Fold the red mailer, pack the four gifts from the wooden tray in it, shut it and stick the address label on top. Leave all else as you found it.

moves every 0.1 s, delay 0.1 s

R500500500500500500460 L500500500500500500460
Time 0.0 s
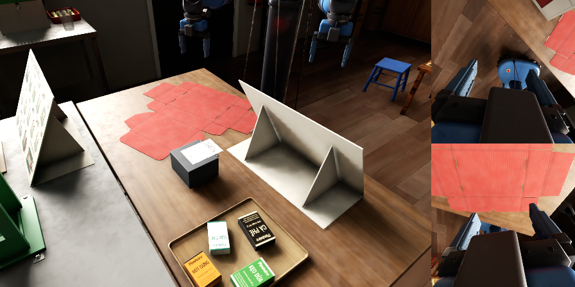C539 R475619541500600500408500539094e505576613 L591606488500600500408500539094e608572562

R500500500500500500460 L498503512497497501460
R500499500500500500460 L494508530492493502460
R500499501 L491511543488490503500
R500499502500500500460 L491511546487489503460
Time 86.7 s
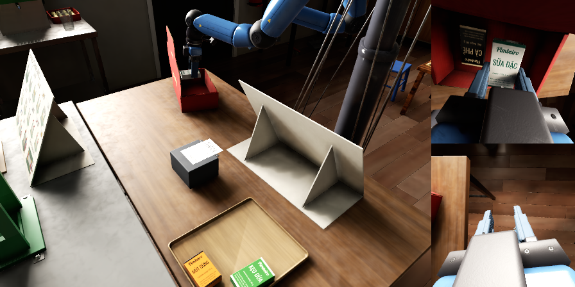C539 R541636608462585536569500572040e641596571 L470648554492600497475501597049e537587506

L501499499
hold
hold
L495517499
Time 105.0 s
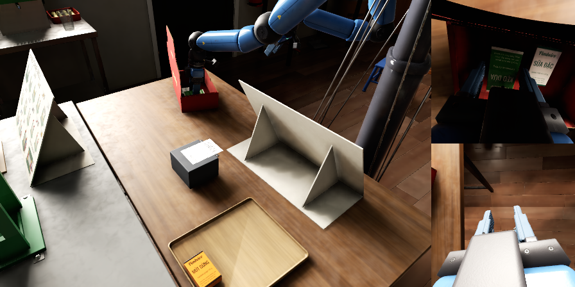C539 R560636588463585538572500569040e658596546 L472662534488599497476500597065e539577491

hold
L500485500
L502471499
L507465494
L510465486
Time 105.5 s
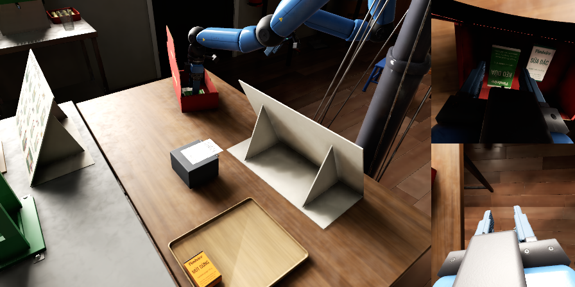C539 R560636588463585538572500569040e658596546 L472654534488599497476500597065e543582488

L511473470
L510483456
L509488449
L509488448
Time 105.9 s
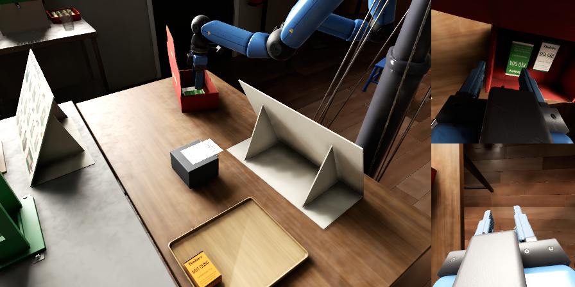C539 R560636588463585538572500569040e658596546 L476644522488599497476500597065e550588480

L508488448499500498500
L505488448
L499489449498499498500
L493489449497498497500
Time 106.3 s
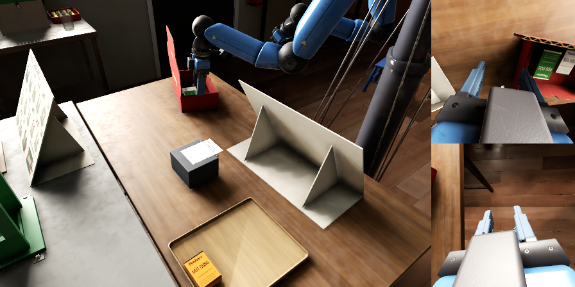C539 R560636588463585538572500569040e658596546 L479639500489599497476500597065e557594469

L485489450497498495500
L479489452496497495529
L475490454496496494500
L474492455497496494500
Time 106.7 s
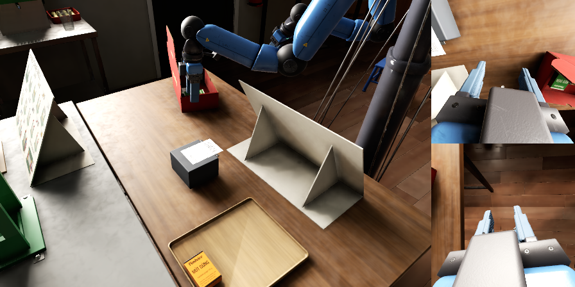C539 R560636588463585538572500569040e658596546 L472633475497600492472507596065e548591463

L475493455498496495500
L477494454498496495500
L481496452499496495500
L486499451500496496500
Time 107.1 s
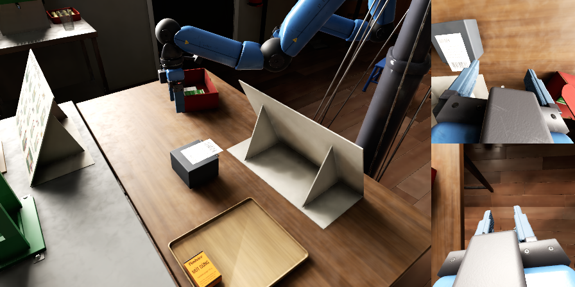C539 R560636588463585538572500569040e658596546 L462631458505599490468511594094e538586458

L492502449500496498500
L497505449500497499500
L502507449501497501500
L505508449
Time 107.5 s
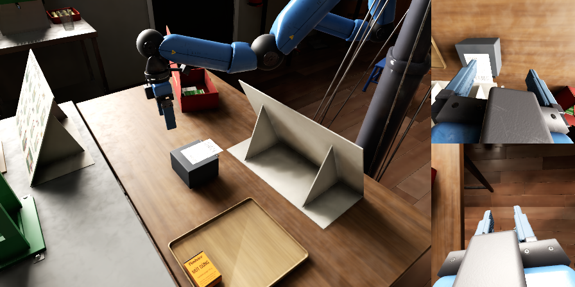C539 R560636588463585538572500569040e658596546 L458632435510599491463512592094e532581449

L508510449500498502500
L509510450500497503500
L511510451500497503500
L512510451500498503500
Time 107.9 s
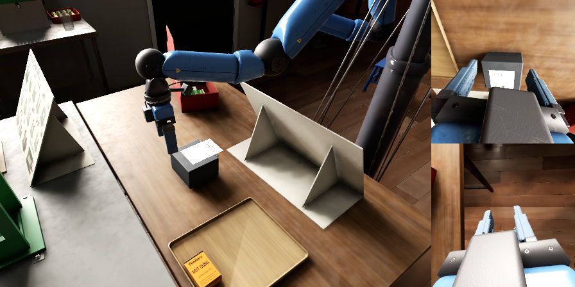C539 R560636588463585538572500569040e658596546 L462637410507599493459510591094e535581437

L512511451500498504500
L512511451500497505500
L514510450499496506500
L515510451498496506500
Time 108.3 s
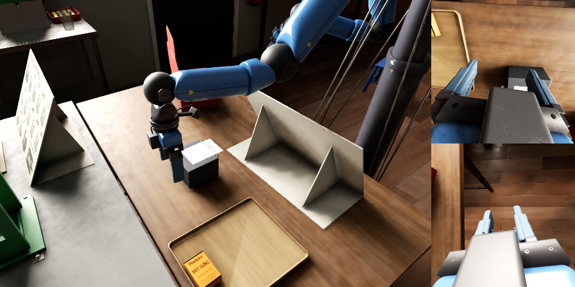C539 R560636588463585538572500569040e658596546 L467641391502600493455507589094e537581431

L515511452498497506500
L515511452498497507500
L517511451497496508500
L518511452497496508500
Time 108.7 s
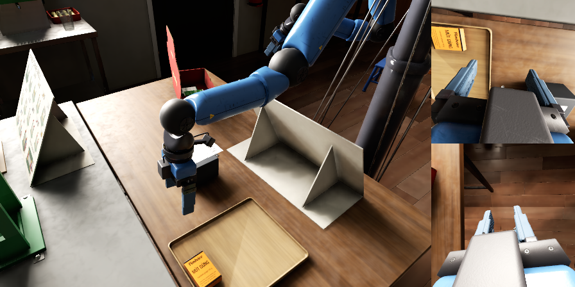C539 R560636588463585538572500569040e658596546 L474647367491599491449504586094e543581420

L519511453497496509500
L520510453496496509500
L522510454495496510500
L521509458495497510500
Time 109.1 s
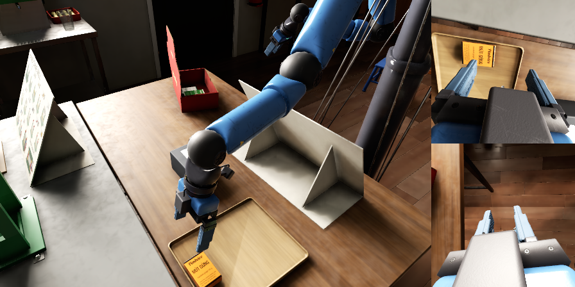C539 R560636588463585538572500569040e658596546 L482651348481597486444501583094e547580414

L514506475496498506500
L505501492
L500500500
hold
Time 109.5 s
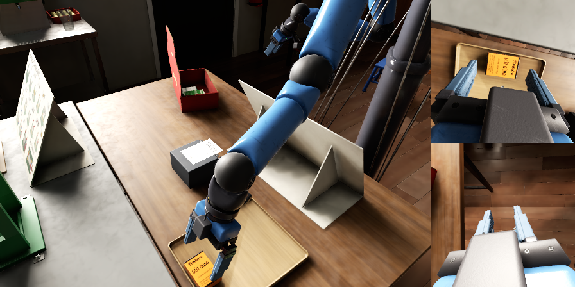C539 R560636588463585538572500569040e658596546 L488654336472594480442500581094e552580410

hold
hold
hold
L498512499498500503500
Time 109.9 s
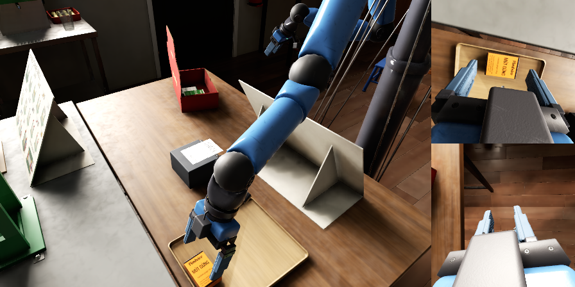C539 R560636588463585538572500569040e658596546 L488654337472594480442500581094e552580410

L496524499496500505500
L498527501497500504500
L500523502
L501519501
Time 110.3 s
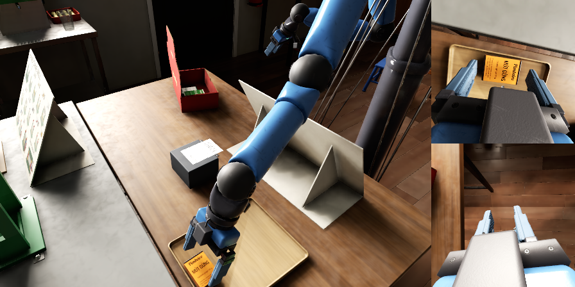C539 R560636588463585538572500569040e658596546 L487662337468592477442500581094e551579409

L501514500
L501507500
hold
hold
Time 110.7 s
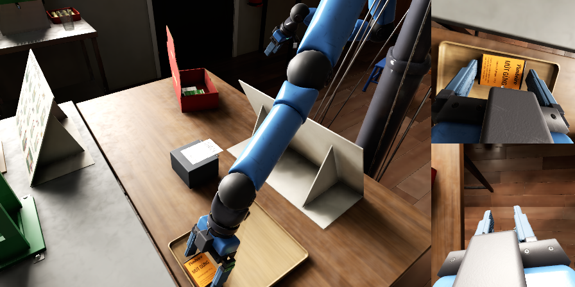C539 R560636588463585538572500569040e658596546 L487669337467592476442500581094e549576406

L500500501500500500480
hold
hold
hold
hold
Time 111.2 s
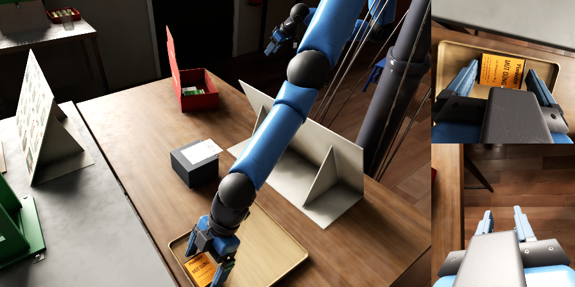C539 R560636588463585538572500569040e658596546 L487669337467591476442500581080e549576406

hold
hold
L500499500500500500495
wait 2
L498486498
L495473498500501500500
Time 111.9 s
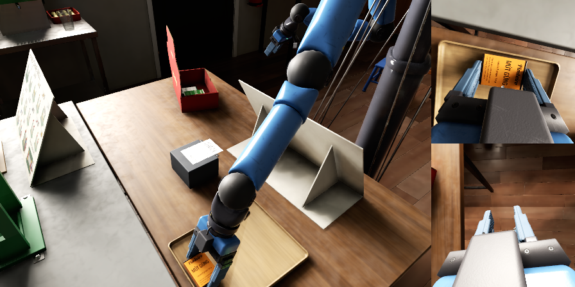C539 R560636588463585538572500569040e658596546 L487668337467592477442500581078e549576406

L489472512502503497500
L482477528505505494500
L477481539506506492500
L476483543506507492500
